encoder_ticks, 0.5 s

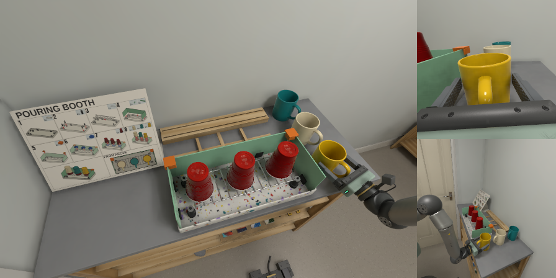R joints 83 51 -2 119 -45 -83 -171, 254 -562 76, 77 -64 0, -64 -77 0, 92. Torso joints 520. Base. Camera 525 -54 682, 22 -58 -78, -94 -35 -1
2988,2624,2027,3397,1540,1098,101,92,520,0,0,2048

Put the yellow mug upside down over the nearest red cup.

2959,2580,1983,3422,1540,1090,137,80,520,0,0,2048
